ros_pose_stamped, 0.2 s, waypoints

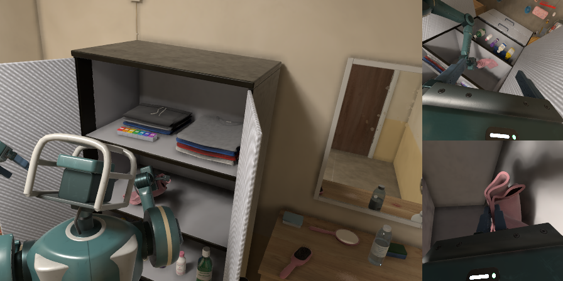R 587 -324 979, 78 -43 -46, -56 -15 -81, 10. L 364 187 1213, 11 -62 -78, 61 66 -44, 110. Camera -732 6 1799, 83 -38 -41, -38 -92 8
right_pose: {position: {x: 0.5870, y: -0.3239, z: 0.9786}, orientation: {x: -0.577, y: 0.629, z: -0.493, w: 0.167}}
right_gripper: {position: 0.0096}
left_pose: {position: {x: 0.3636, y: 0.1874, z: 1.2126}, orientation: {x: 0.290, y: 0.897, z: -0.294, w: 0.155}}
left_gripper: {position: 0.1100}

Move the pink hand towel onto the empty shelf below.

right_pose: {position: {x: 0.5469, y: -0.3448, z: 0.9413}, orientation: {x: -0.637, y: 0.622, z: -0.447, w: 0.088}}
right_gripper: {position: 0.0053}
